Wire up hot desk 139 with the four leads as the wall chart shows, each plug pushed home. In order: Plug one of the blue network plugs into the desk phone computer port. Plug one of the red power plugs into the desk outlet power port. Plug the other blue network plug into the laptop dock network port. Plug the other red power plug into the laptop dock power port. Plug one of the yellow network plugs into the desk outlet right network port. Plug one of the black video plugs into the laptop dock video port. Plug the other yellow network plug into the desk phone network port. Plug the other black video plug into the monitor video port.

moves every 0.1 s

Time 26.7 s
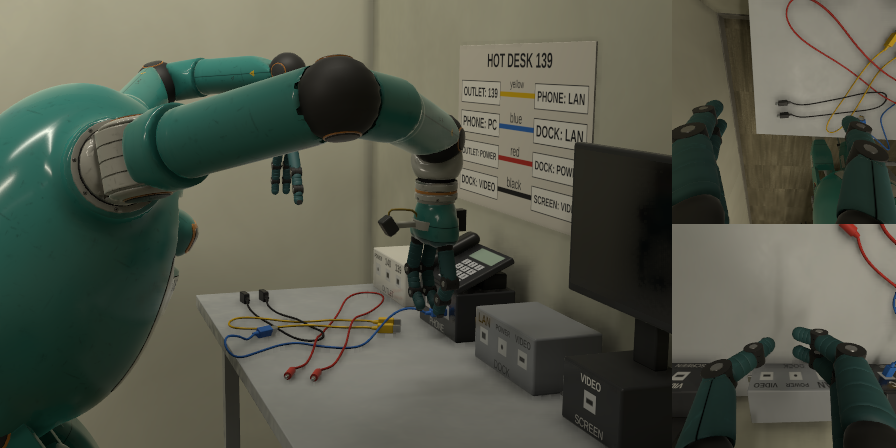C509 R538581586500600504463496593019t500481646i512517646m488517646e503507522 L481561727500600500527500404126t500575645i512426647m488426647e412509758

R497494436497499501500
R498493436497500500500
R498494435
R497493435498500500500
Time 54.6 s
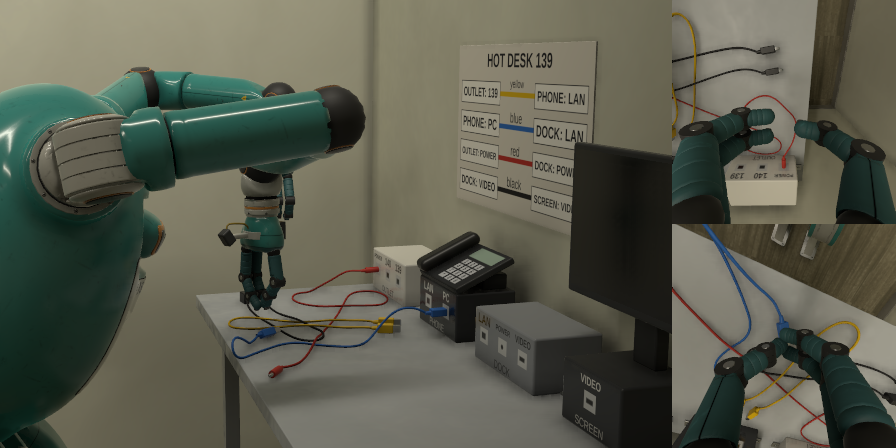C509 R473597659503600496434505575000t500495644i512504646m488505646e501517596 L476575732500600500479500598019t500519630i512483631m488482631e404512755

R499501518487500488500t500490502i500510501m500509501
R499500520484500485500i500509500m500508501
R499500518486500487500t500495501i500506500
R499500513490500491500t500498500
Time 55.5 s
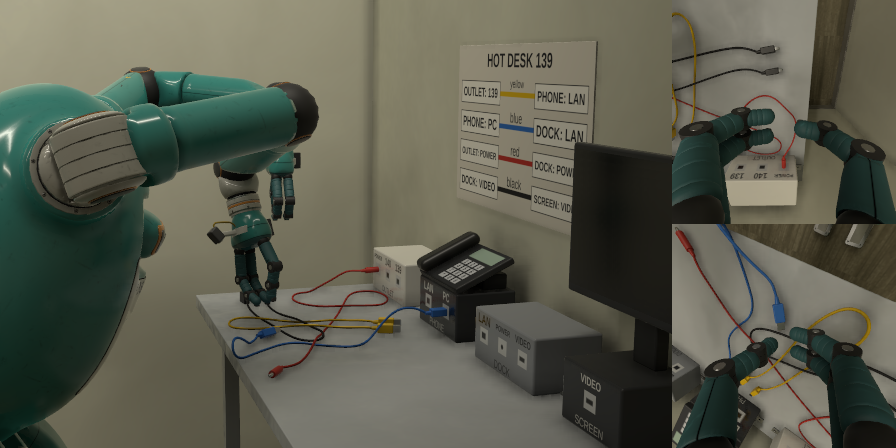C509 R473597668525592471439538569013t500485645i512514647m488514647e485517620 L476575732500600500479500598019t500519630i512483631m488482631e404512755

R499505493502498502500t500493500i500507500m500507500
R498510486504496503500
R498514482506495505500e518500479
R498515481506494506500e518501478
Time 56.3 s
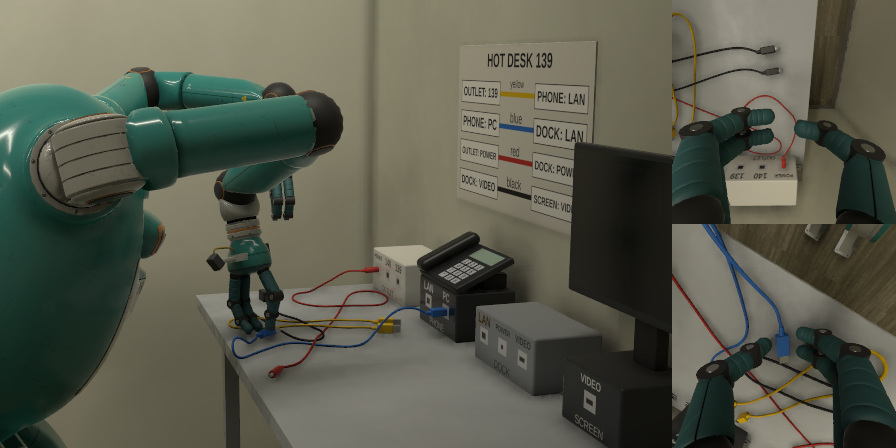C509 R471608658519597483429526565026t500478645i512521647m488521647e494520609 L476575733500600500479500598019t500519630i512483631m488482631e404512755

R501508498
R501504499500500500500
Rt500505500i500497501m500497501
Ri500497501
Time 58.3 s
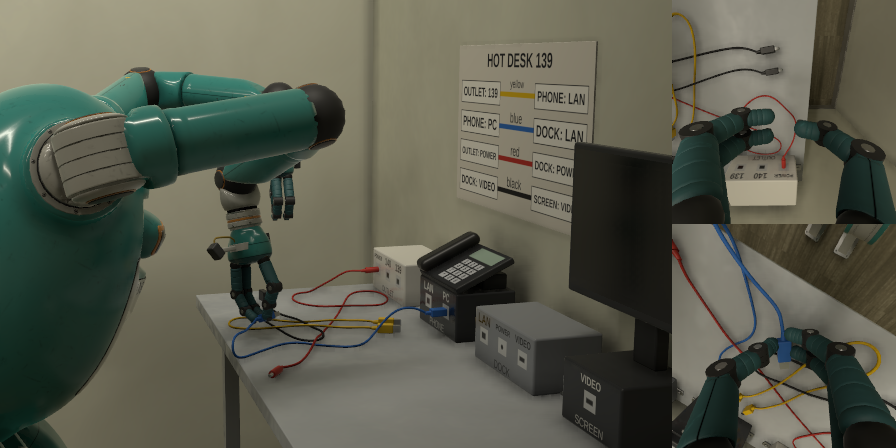C509 R471602657519597483429525566007t500486645i512509646m488513646e495516607 L476575733500600500479500598019t500519630i512483631m488482631e404512755

R500484501e498487499
R500492500
R500498500
hold
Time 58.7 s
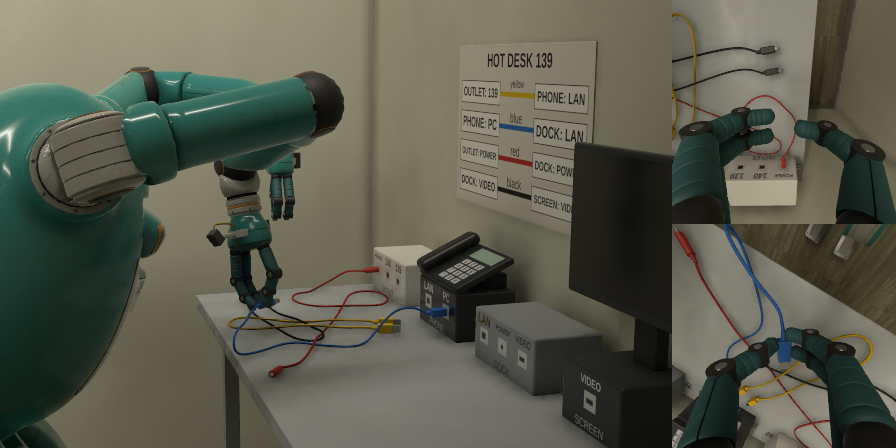C509 R471597657519597483429526565007t500486645i512509646m488513646e494512607 L476575733500600500479500598019t500519630i512483631m488482631e404512755

hold
hold
R511497494501502501500
R524494487502504502500
R537492478505507503500
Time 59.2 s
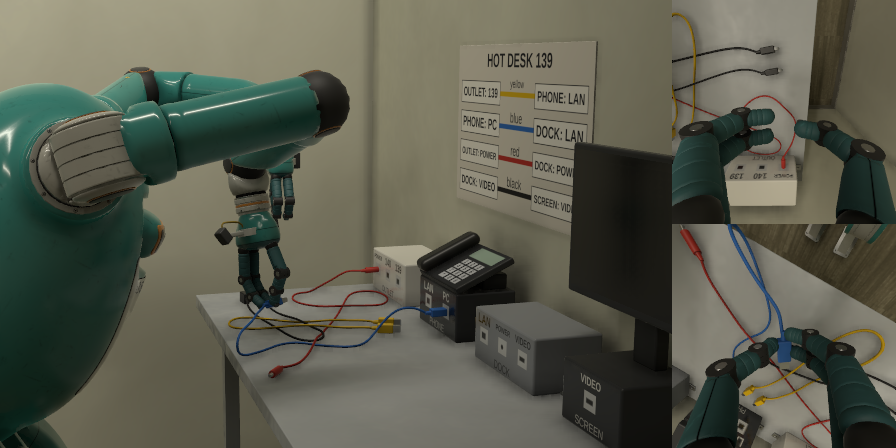C509 R476595655517597484431524568007t500486645i512509646m488513646e497512601 L476575733500600500479500598019t500519630i512483631m488482631e404512755

R546492471507510504500
R550494467508513505500
R551496466508514506500e515501437
R551498466509515505500e509501438
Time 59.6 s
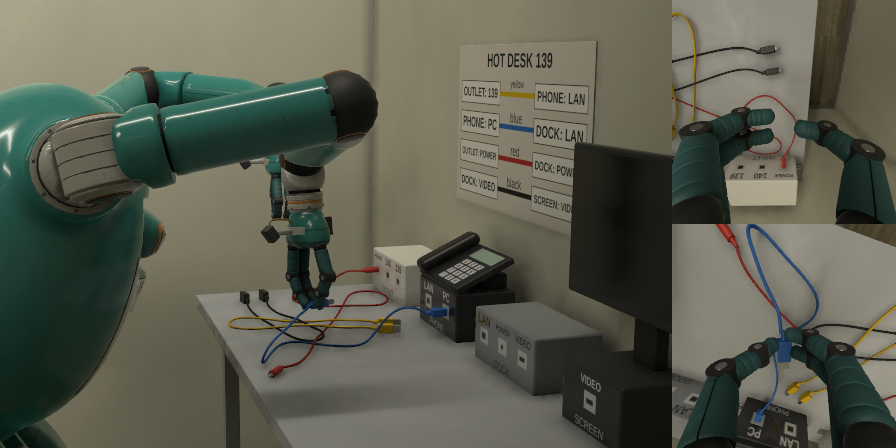C509 R494593643509599492441512580007t500486645i512509646m488513646e506512575 L476575733500600500479500598019t500519630i512483631m488482631e404512755

R551500467510515504500e504504443
R551503469510514504500
R552504470509513503500
R554506473508512502500
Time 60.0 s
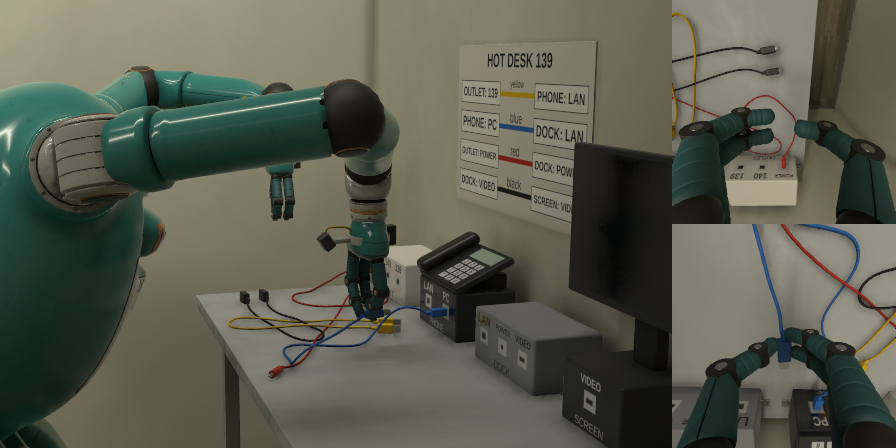C509 R519593627502600507461494592007t500486645i512509646m488513646e506515552 L476575732500600500479500598019t500519630i512483631m488482631e404511755

R555508477507510501500
R555512484504505500500
R554514490e504514511
R540512497e504510516
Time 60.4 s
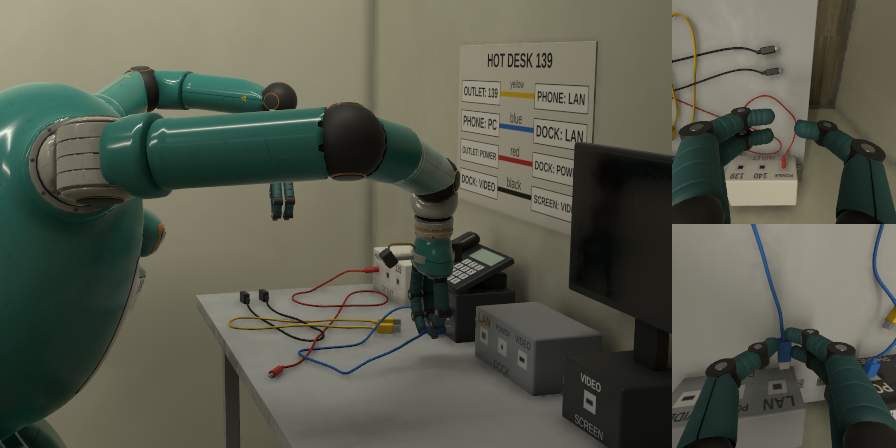C509 R543598619501599513470488595007t500486645i512509646m488513646e506522549 L476575732500600500479500598019t500519630i512483631m488482631e404512755

R523507502
R510502503
hold
hold
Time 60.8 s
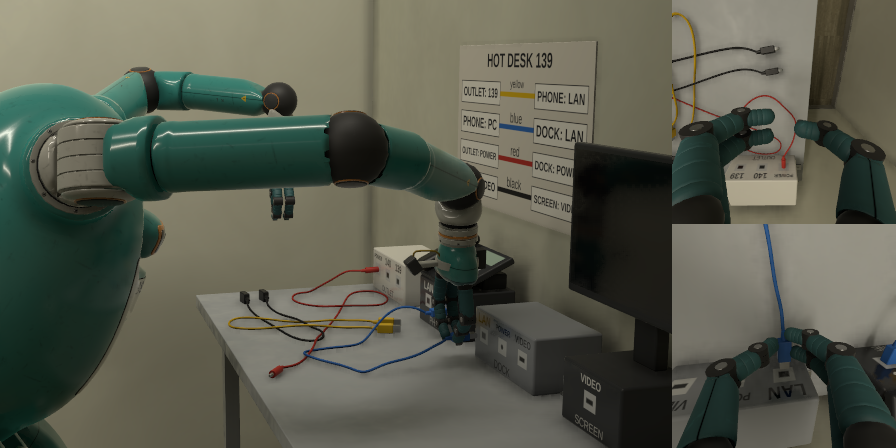C509 R550600620501599513470488595007t500486645i512509646m488513646e507524553 L476575733500600500479500598019t500519630i512483631m488482631e404512755

hold
R503500500500500502500t500524487i500482491m500482492
R506499500500500503500t500525486i500481490m500481491
R506500501500500502500m500480491
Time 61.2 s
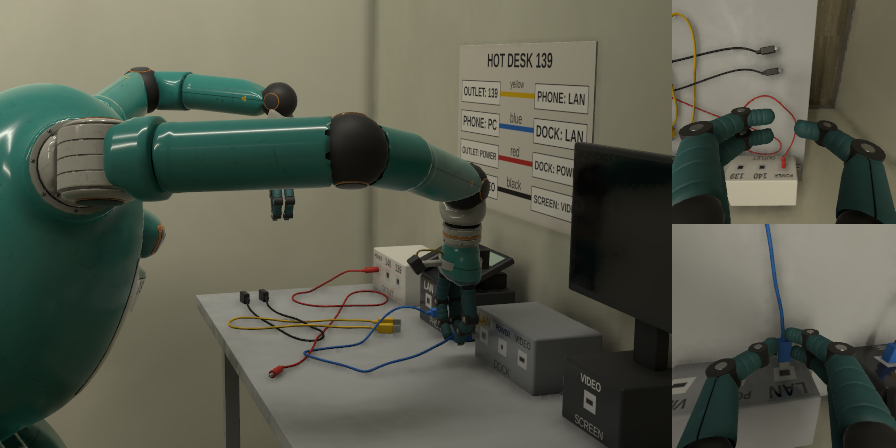C509 R551600620499599513470487595007t500487645i512508646m488513646e507525554 L476575733500600500479500598019t500519630i512483631m488482631e404512755

R505500502t500525486
R504500502
R504499501
R504500501
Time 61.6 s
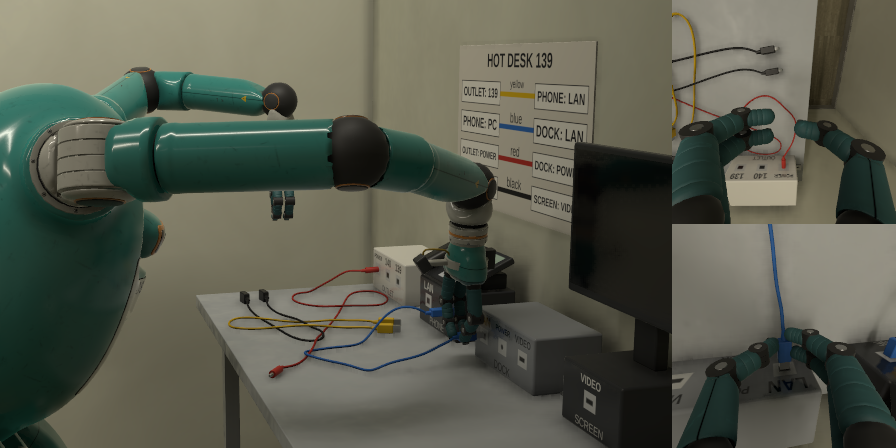C509 R553600620499599513470487595007t500487645i512508646m488513646e508525556 L476575733500600500479500598019t500519630i512483631m488482631e404512755

R505500502
R508500503
R511499503500500499500
R512500503
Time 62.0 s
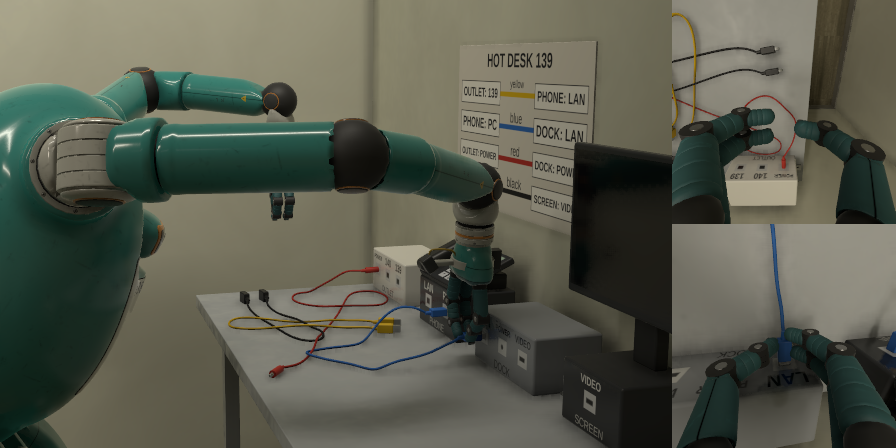C509 R555600621498599513470487595007t500487645i512508646m488513646e508527559 L476575732500600500479500598019t500519630i512483631m488482631e404512755

R513499504
R513499503
R508499502
R504499501
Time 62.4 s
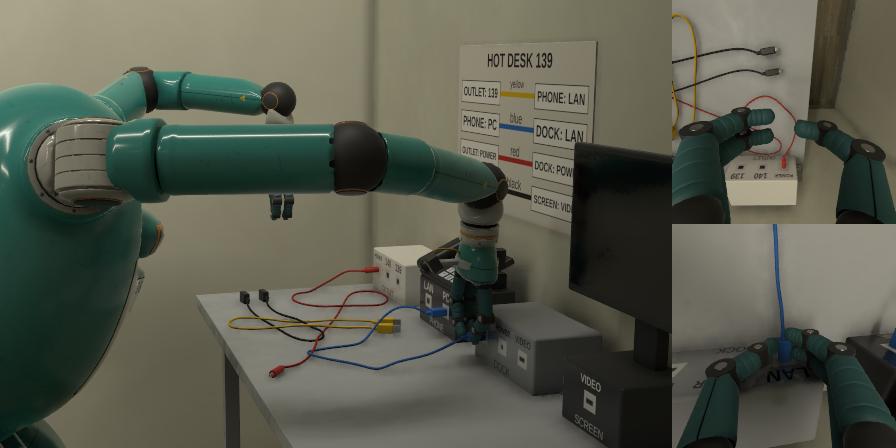C509 R556600621498599512470488594007t500487645i512508646m488513646e508528561 L475575732500600500479500598019t500519630i512483631m488482631e404512755

R501499500
R500499500
hold
hold
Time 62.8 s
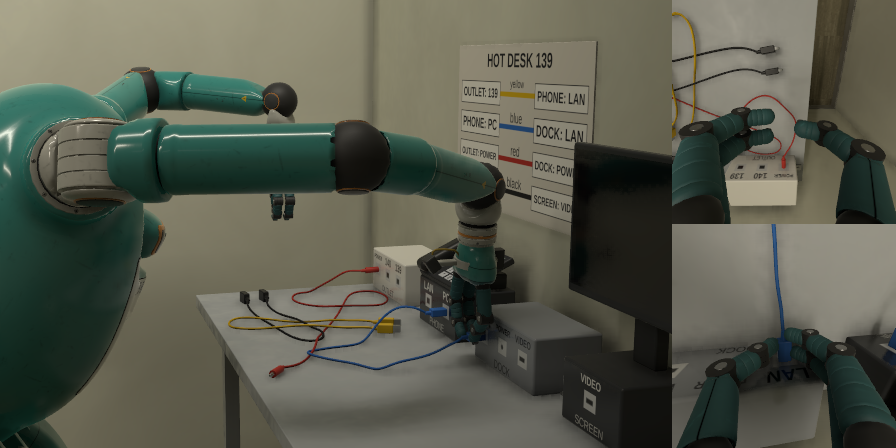C509 R556600621499599513470487595007t500487645i512508646m488513646e508527559 L476575733500600500479500598019t500519630i512483631m488482631e404512755

L500503486500504500500t500501500i500498500m500499500
R500500500t500518491i500488494m500486494 L501506469500509500500
Rt500504497i500501498m500497498 L502508453500516500500
Rt500494501i500510501m500505501 L503509443500522500500
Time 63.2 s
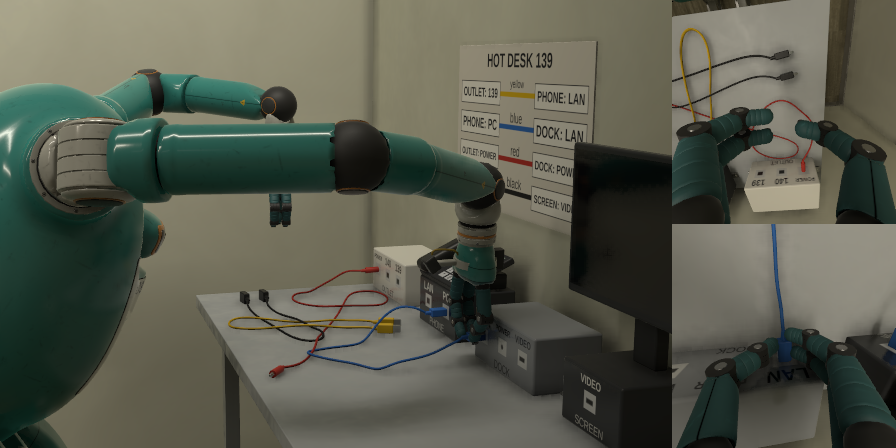C509 R556600621499599513470487595008t500486645i512509646m488514646e508527559 L476577720499600500492500600021t500520630i512481631m488481631e409513755

R499499500t500493501i500511501m500506501 L503509438500527500500
R498497499t500493501i500511501 L503508438500530500500e542508490
R496491496t500496500i500505500 L502508438499533500500e545506484
R492484491t500501500i500499500m500499500 L502507439499534500500
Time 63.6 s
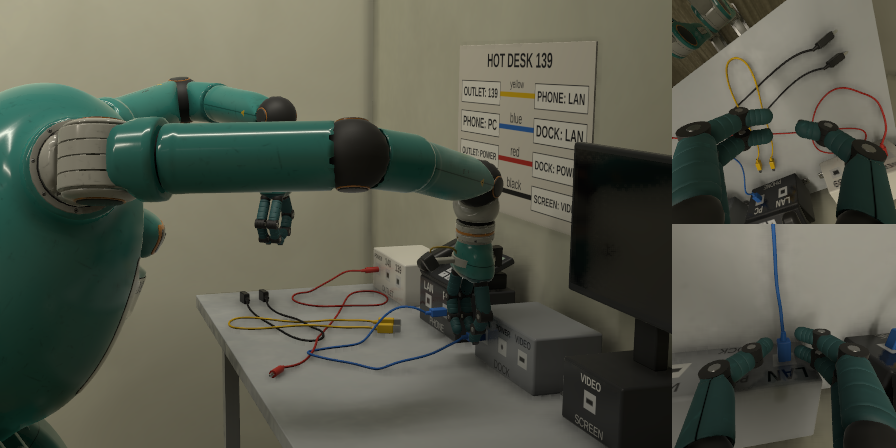C509 R555598621499599513470487595024t500479645i512520646m488519647e508525557 L477581693500600501536500593022t500520630i512481631m488481631e427517749

R485476476t500507498i500494499m500495498 L502507441499534500500
R478473460t500502500i500498500m500498500e490476452 L503507442499534500500
R476474451499500500500t500507498i500495499m500494498 L503507443499533500500
R475480447498500500500t500498501i500501501m500501501 L502508444500533499500e543508463
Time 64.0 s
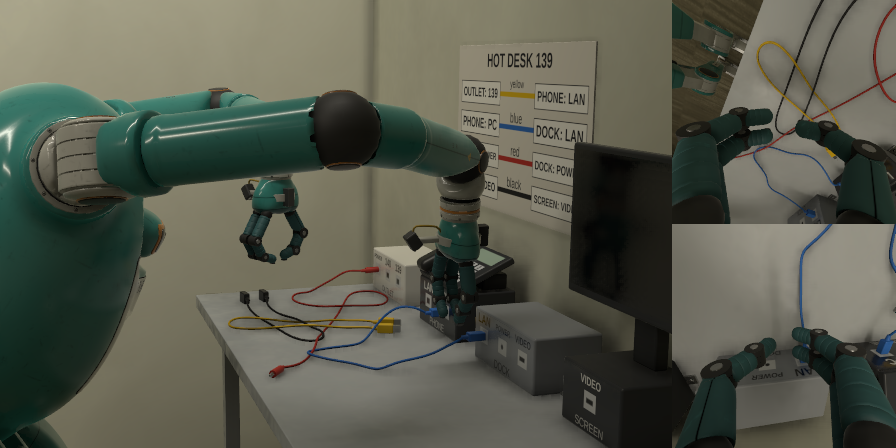C509 R547588606500599512470488595016t500483645i512516646m488516646e503516539 L477584667499600500577500563022t500520630i512481631m488481631e448522737

R476484446497500501500t500498501 L502508444499534499500e540507459
R476487444496500501500 L503509442499534500500e538509455
R477489444496500501500i500501500 L503510440499533500500e536510448
R477490444496500501500 L502510439499533500500
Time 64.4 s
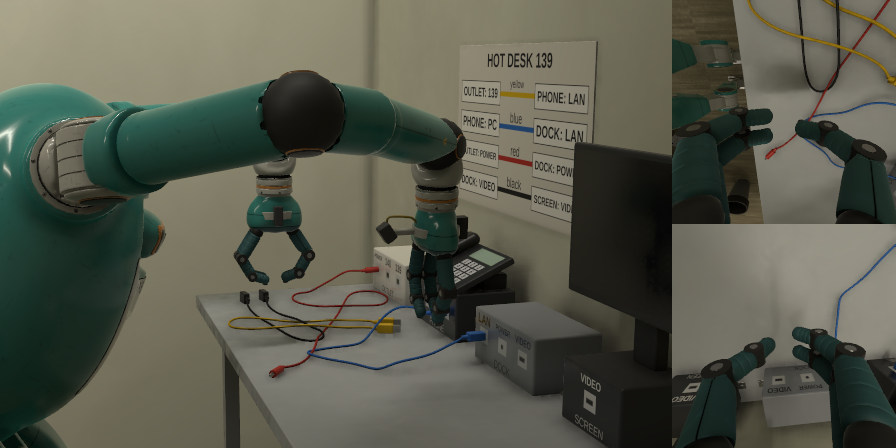C509 R538582585500600508470492595018t500482645i512517647m488517647e492511518 L478588645500600500597500523022t500520630i512481631m488481631e465526716

R477492443496500501500 L502513439499531500500
R478491444496500500500 L503515439499527499500
R478491444496500500500 L502518439499523499500
R478491446497500500500 L502520442499519500500
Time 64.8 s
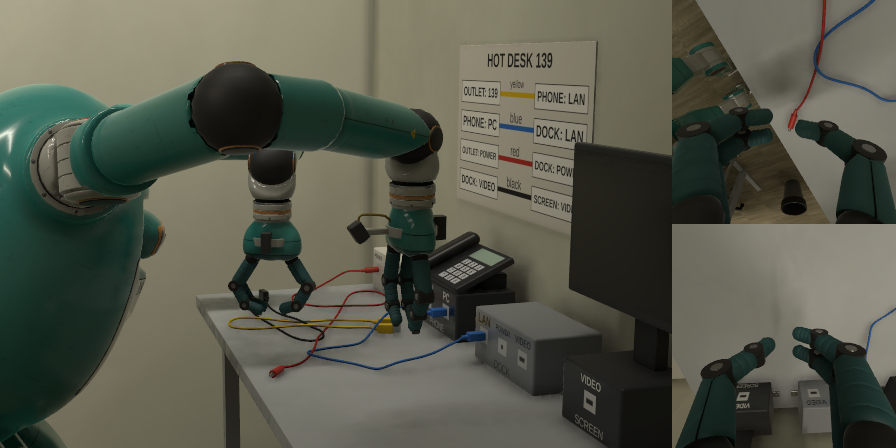C509 R526578557501600502470498595019t500482645i512517647m488517647e475509502 L479595615500600500597500475022t500520630i512481631m488481631e474531691

R482493457498500501500 L502518455499511500500
R488494472 L501514471
R494497486 L501509486
R499499496
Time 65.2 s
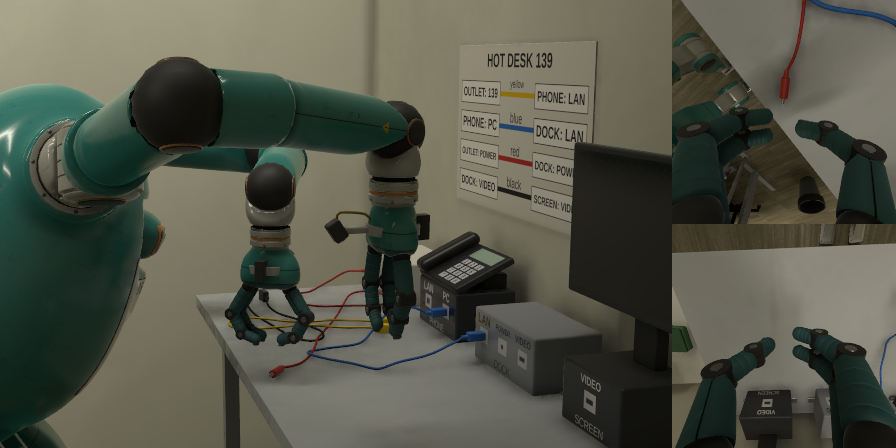C509 R520575543500600501470500595019t500482645i512517647m488517647e464508495 L479601601500600500594500465022t500520630i512481631m488481631e475535676

hold
L500499501500500500500
R500500500
L500500500
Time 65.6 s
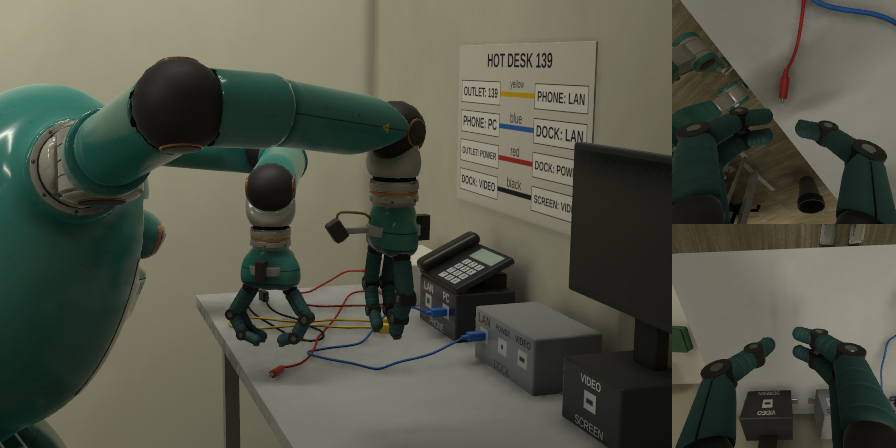C509 R520575543500600500470500595019t500482645i512517647m488517647e464508495 L479601601500600500594500465022t500520630i512481631m488481631e475535676

L501504503500501500500
L503510509500502500500
L505515514500502500500
L505517516500503499500
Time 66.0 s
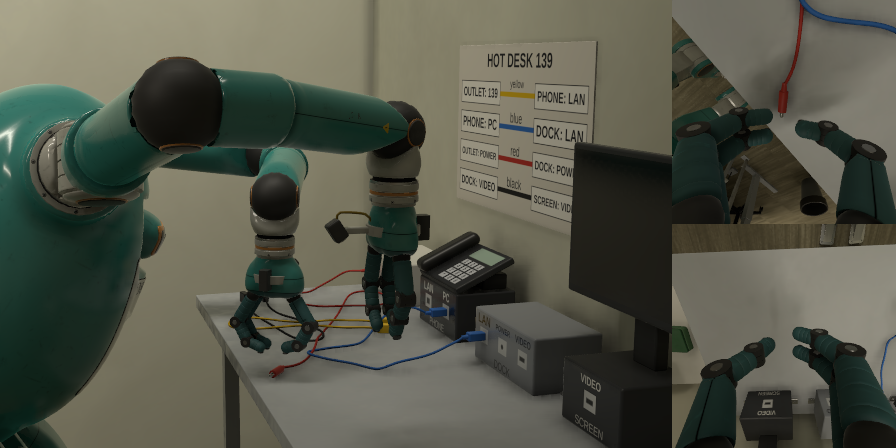C509 R520575543500600500470500595019t500482645i512517647m488517647e464508495 L481606605500600500593500463022t500520630i512481631m488481631e475537679

L504518515500503499500
L504519511500502500500
L503518506
L501515503
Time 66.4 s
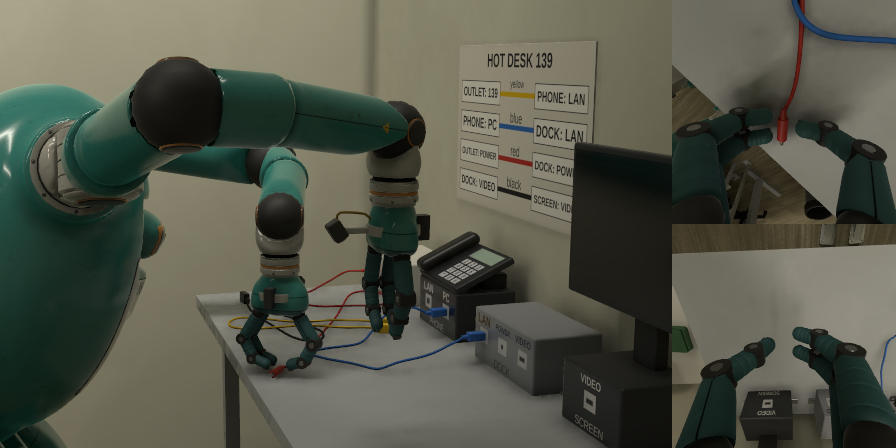C509 R520575543500600500470500595019t500482645i512517647m488517647e464508495 L482614609500600500592500460022t500520630i512481631m488481631e474541684

L500511501
hold
Lt500495500i500504500m500504500
Li500505500m500505500
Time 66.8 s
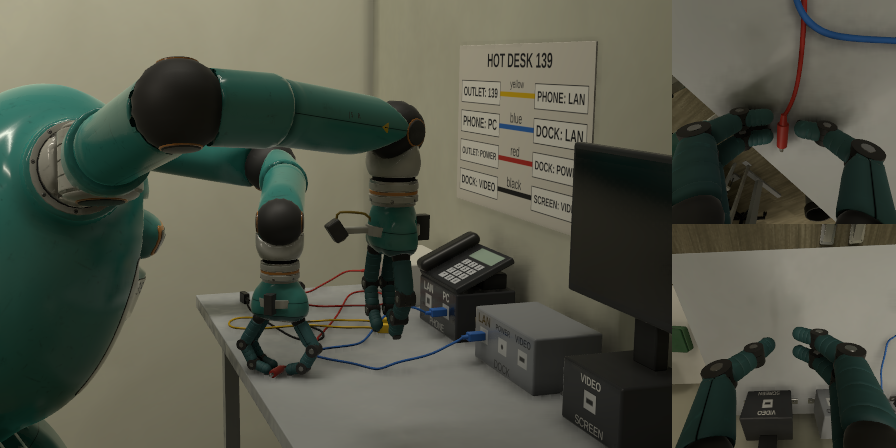C509 R520575543500600500470500595019t500482645i512517647m488517647e464508495 L482615610500600500592500460017t500517629i512483630m488483630e474543684

Lm500505500
Lt500497500i500504500m500505500
Li500504500m500505500
Lt500498501i500504501
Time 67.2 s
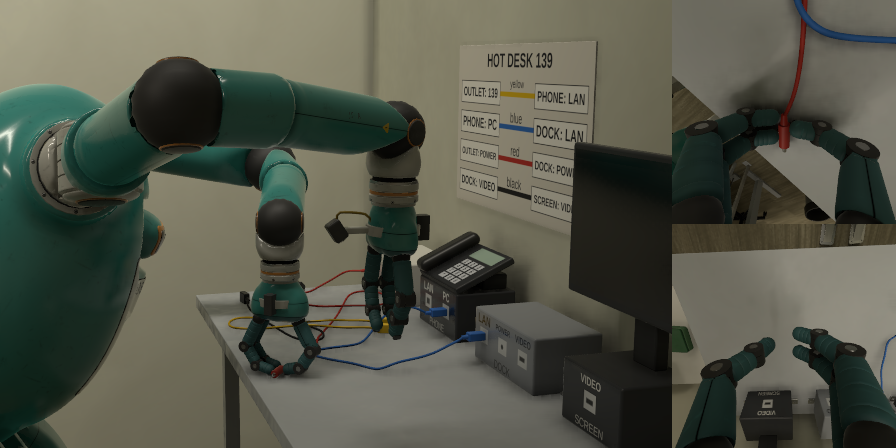C509 R520575543500600500470500595019t500482645i512517647m488517647e464508495 L482615610500600500592500460009t500514629i512488630m488488630e474543684

Lt500502501i500504501m500499501
Li500504500
Lt500499499i500501499m500502499
Lt500493496i500503498m500506497
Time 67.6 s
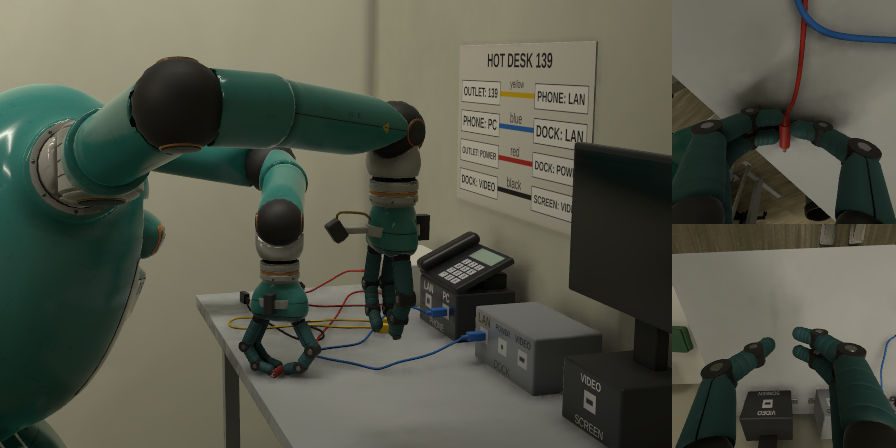C509 R520575543500600500470500595019t500482645i512517647m488517647e464508495 L482616610500600500592500460008t500515629i512491630m488489630e474543684

Lt500489493i500506496m500509495
Lt500488493i500508495m500510495
L500500500t500489494
L500496500i500508496
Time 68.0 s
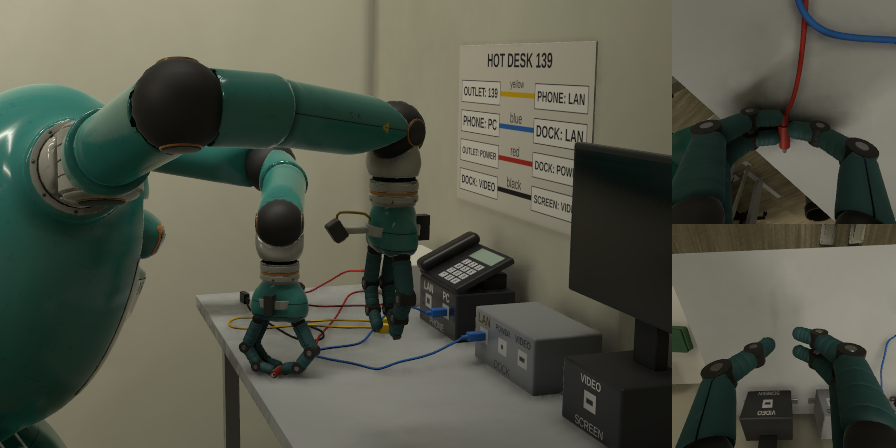C509 R520575543500600500470500595019t500482645i512517647m488517647e464508495 L482616610500600500592500460004t500512628i512491629m488490630e474543684

L500490500i500509496
L500481500m500510495
L500476500
L500475500
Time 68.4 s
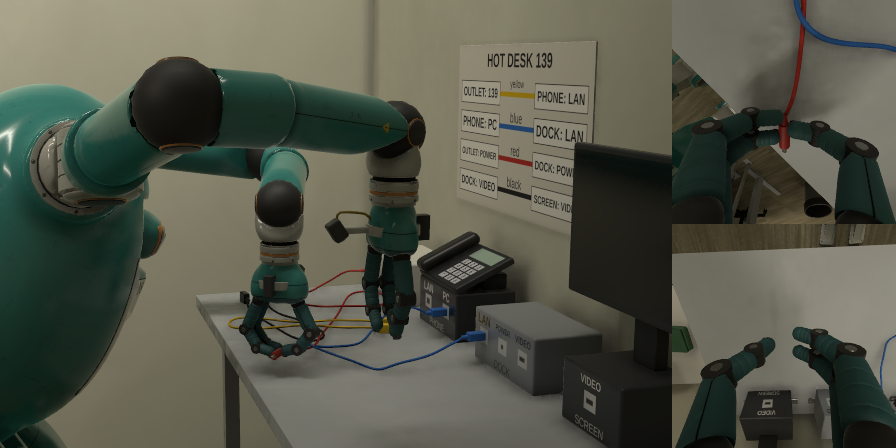C509 R520575543500600500470500595019t500482645i512517647m488517647e464508495 L482607610500600500592500460004t500512628i512491630m488490630e474539684

L500478500
L500480500
L500481500
L500481500
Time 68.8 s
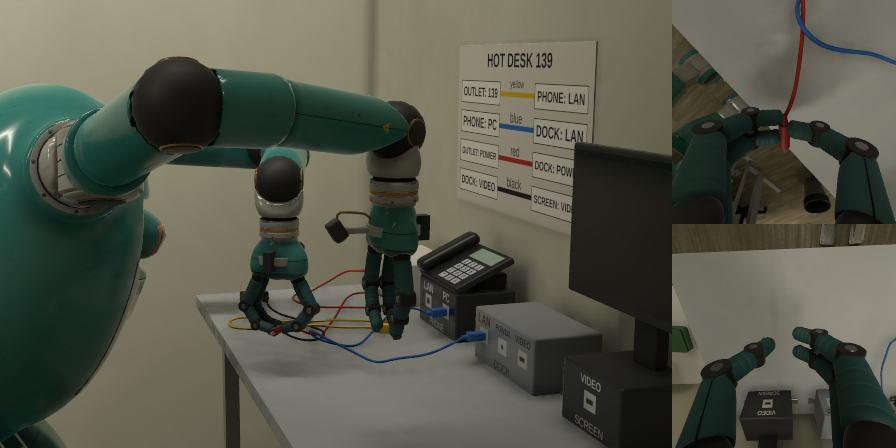C509 R520575543500600500470500595019t500482645i512517647m488517647e464508495 L482598609500600500592500460004t500512628i512491630m488490630e475534685

L500482500
L500490500
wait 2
L500500500
hold
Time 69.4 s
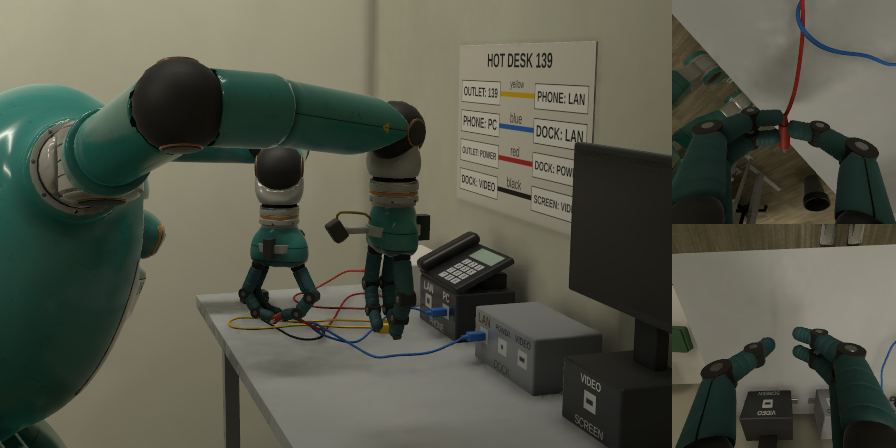C509 R520575543500600500470500595019t500482645i512517647m488517647e464508495 L482595609500600500592500460004t500512628i512491630m488490630e475531685

B501497500
B502492500
B503487500
B504481500
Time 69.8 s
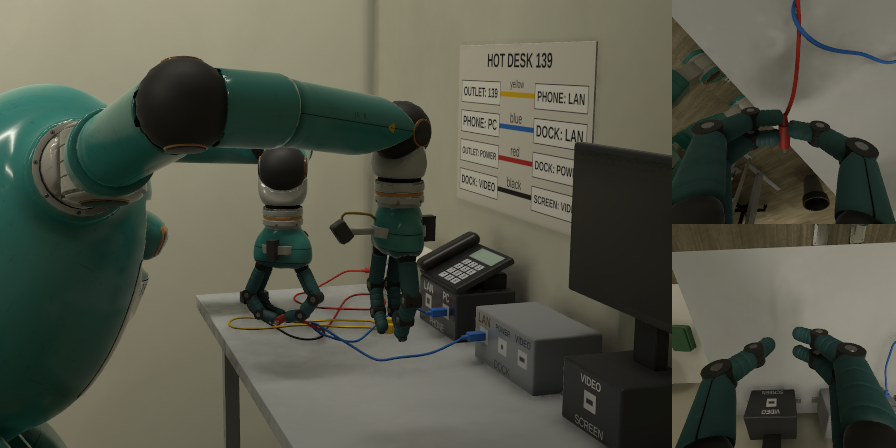C509 R522575541500600500470500595019t500482645i512517647m488517647e465508492 L483595607500600500592500460004t500512628i512491630m488490630e476531682

B505476500
B506473500
B506470500
B507467500
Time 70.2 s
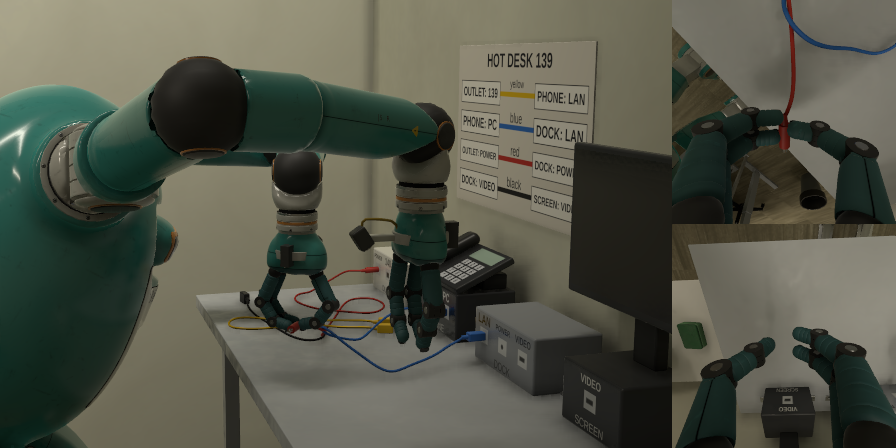C509 R528575529500600500470500595019t500482645i512517647m488517647e471508482 L490595595500600500592500460004t500512628i512491630m488490630e482531672

B507465500
B508464500
B508464500
B507465500
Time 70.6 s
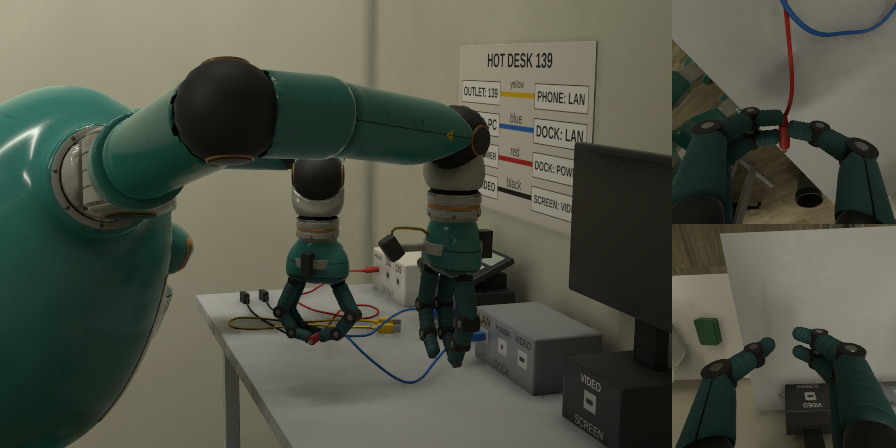C509 R536575514500600500470500595019t500482645i512517647m488517647e479508468 L498595581500600500592500460004t500512628i512491630m488490630e489531658

B507466500
B506469500
B506473500
B505477500
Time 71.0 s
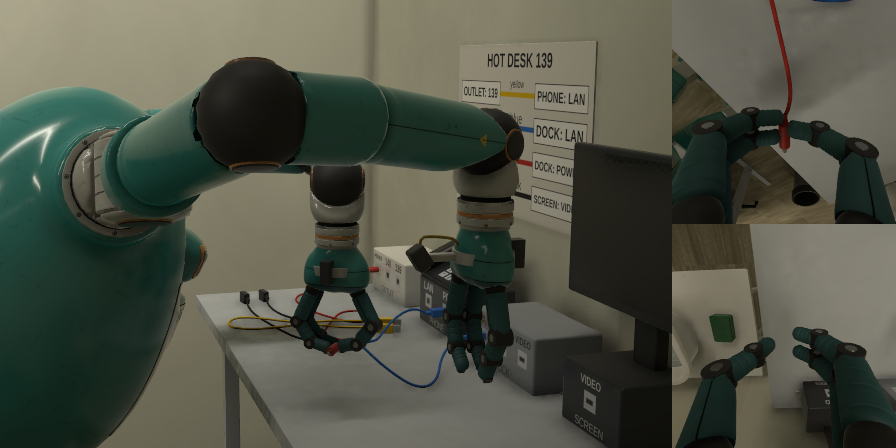C509 R542576502500600500470500595019t500482645i512517647m488517647e485508456 L504595569500600500592500460004t500512628i512491630m488490630e496531645

B504481500
B503486500
B502492500
hold
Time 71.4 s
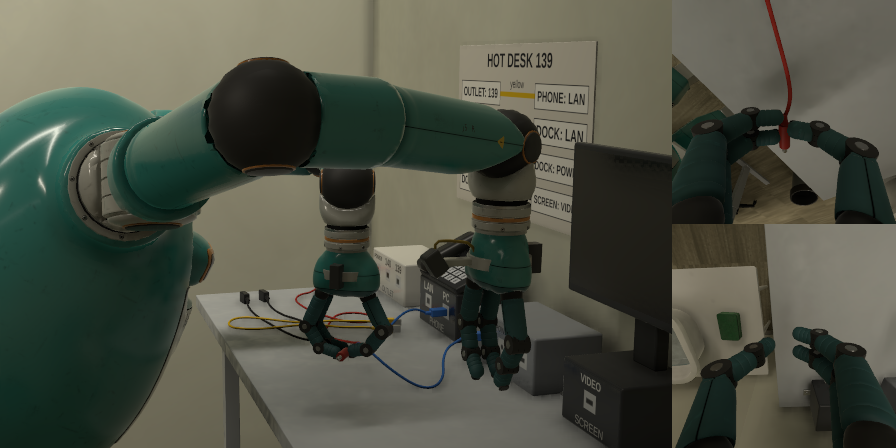C509 R545576498500600500470499595019t500482645i512517647m488517647e488508450 L506595564500600500592500460004t500512628i512491630m488490630e499531640

hold
hold
hold
hold
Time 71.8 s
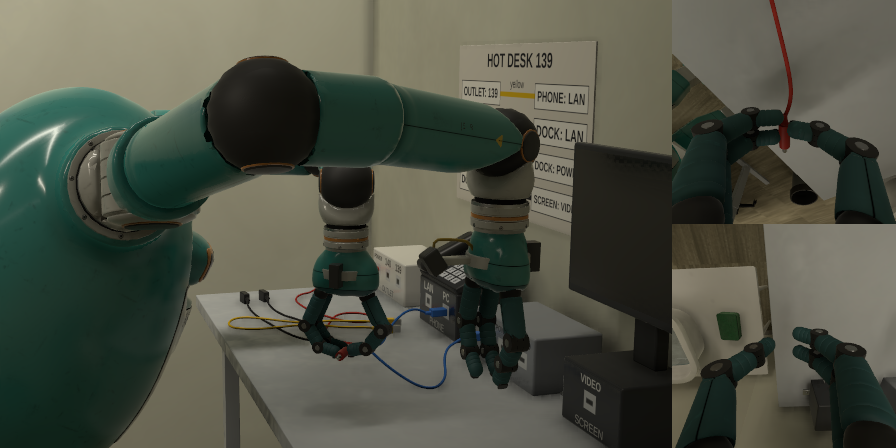C509 R545575498500600500470500595019t500482645i512517647m488517647e488508450 L506595564500600500592500460004t500512628i512491630m488490630e499531640

hold
hold
L505498505500494500500
L512496510500486500500
L516496515501478500500
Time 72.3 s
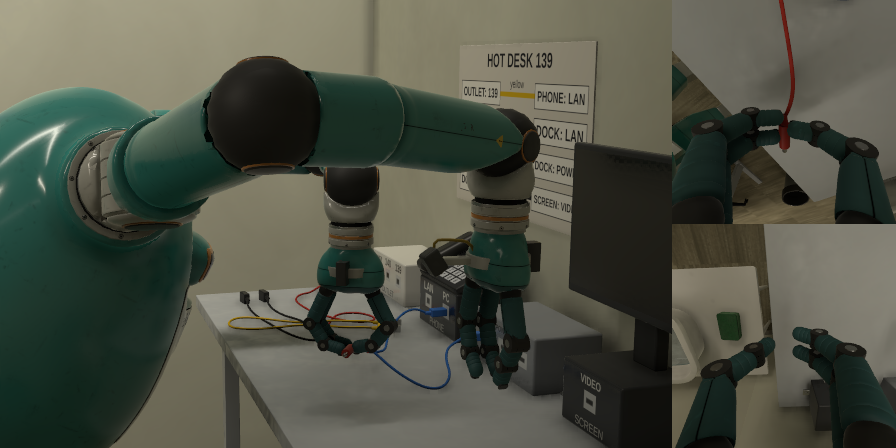C509 R545575498500600500470500595019t500482645i512517647m488517647e488508450 L509594566500600500595500470004t500512628i512491630m488490630e499531642

L517498518501472500500
L517499517501470500500
L516500516500470500500
L514500515500470500500
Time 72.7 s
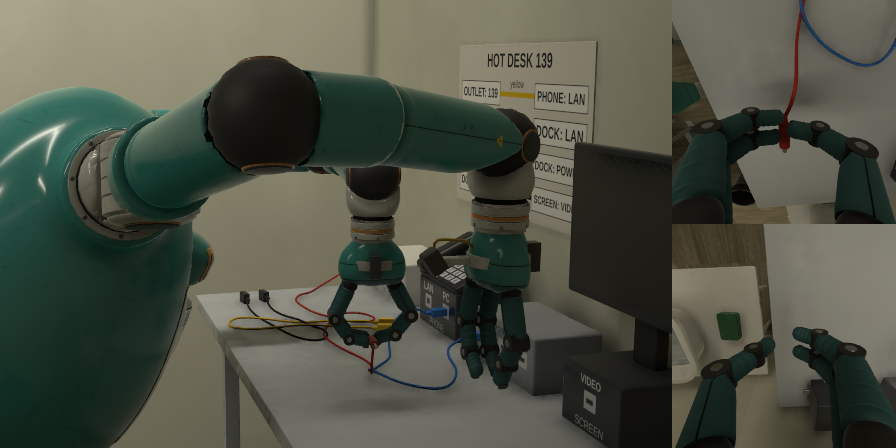C509 R545575498500600500470500595019t500482645i512517647m488517647e488508450 L516593574500600501599500513004t500512628i512491630m488490630e498530647

L513501514501469501500
L513502513501469501500
L513502513501470500500
L513502514501470500500
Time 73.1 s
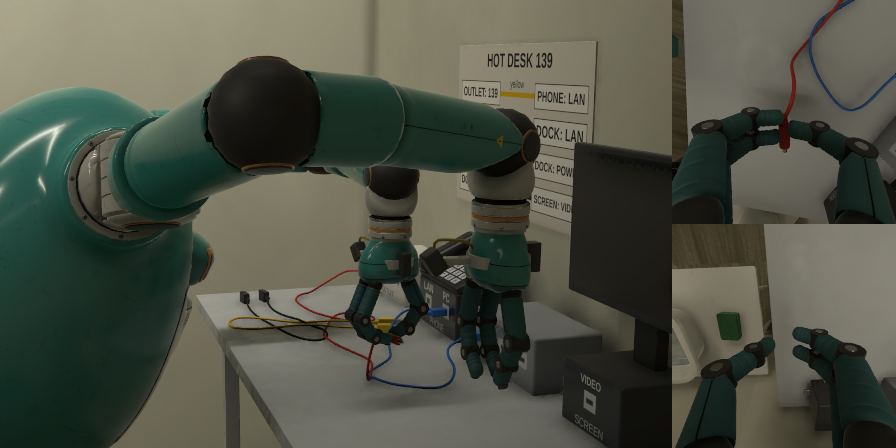C509 R545575498500600500470500595019t500482645i512517647m488517647e488508450 L522594580499600501583500556004t500512628i512491630m488490630e497531650

L513503514500469501500
L512503513500470501500
L513503513501470500500
L513504513501469500500
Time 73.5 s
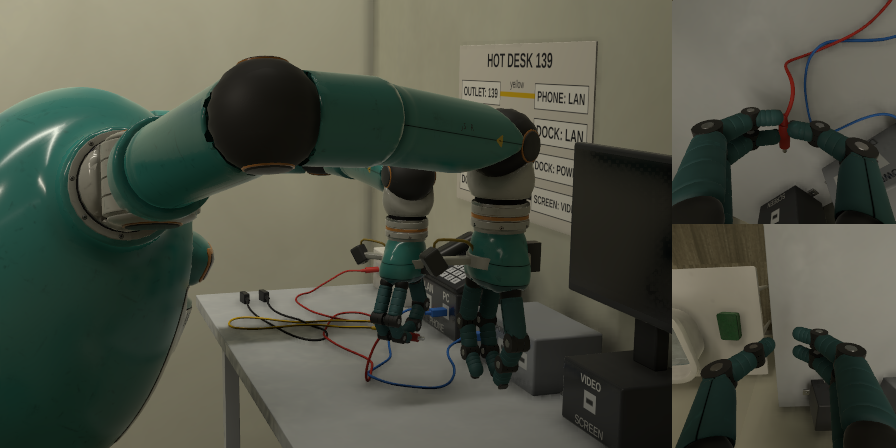C509 R545575498500600500470500595019t500482645i512517647m488517647e488508450 L528595585498600501549500587004t500512628i512491630m488490630e497532653

L514505514500469501500
L515505514500470501500
L517505515500470500500
L520507517500470500500
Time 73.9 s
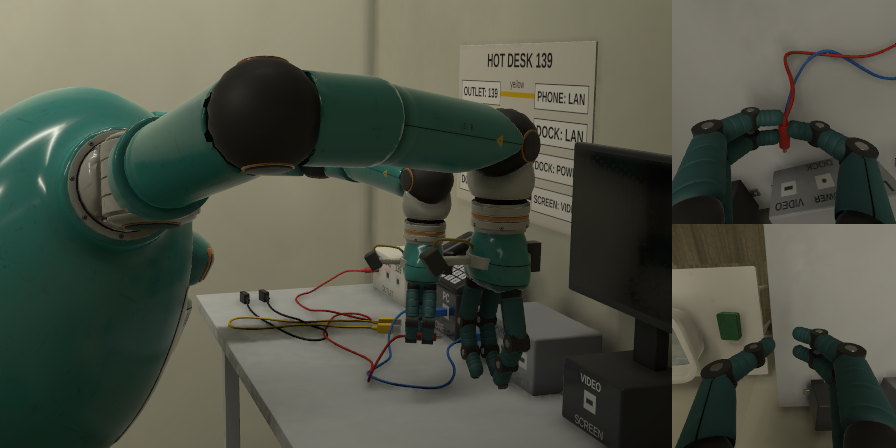C509 R545575498500600500470500595019t500482645i512517647m488517647e488508450 L533597591497600500510500599004t500512628i512491630m488490630e496533656

L525509519500472501500
L535514523500483501500
L540516524500494500500
L532514517
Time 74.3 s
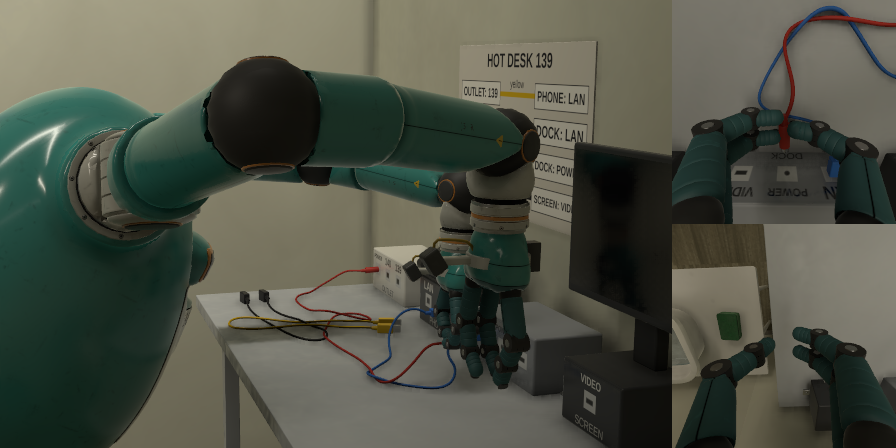C509 R545575498500600500470500595019t500482645i512517647m488517647e488508450 L549602601496600499477500597004t500512628i512491630m488490630e496537653

L520509509
L510504503
hold
hold
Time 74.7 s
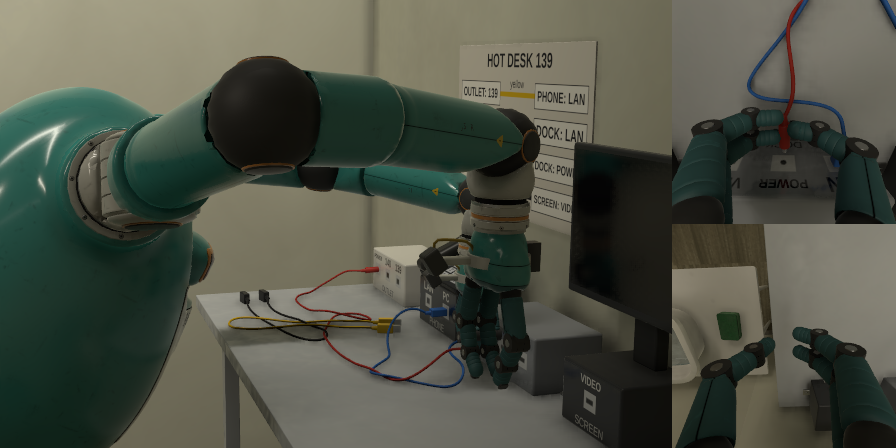C509 R545575498500600500470500595019t500482645i512517647m488517647e488508450 L554605603496600499477500597004t500512628i512491630m488490630e497538650

hold
L504501500501501500500t500487492i500511494m500512494
L507502501t500483489i500514492m500515491
L508501502t500483488i500514491m500516490
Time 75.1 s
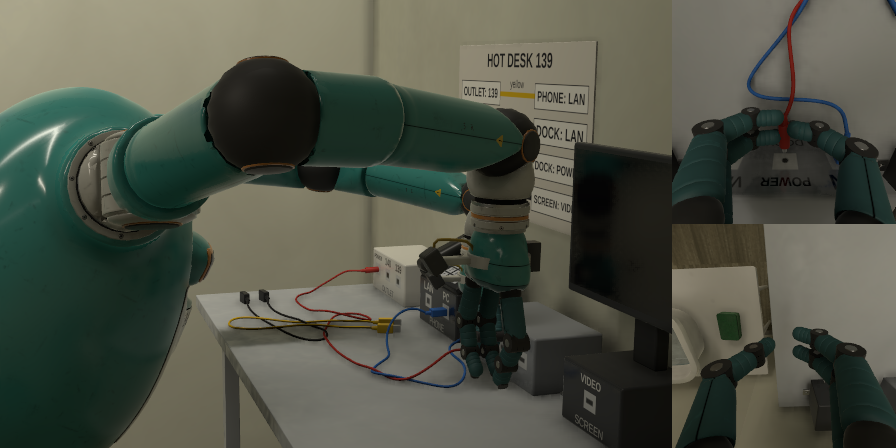C509 R545575498500600500470500595019t500482645i512517647m488517647e488508450 L555605603497600500478499598004t500511628i512492630m488490630e497538648

L508500503501500500500t500482488i500515491
L506500501
L505500501500500500500m500517490
L505500501
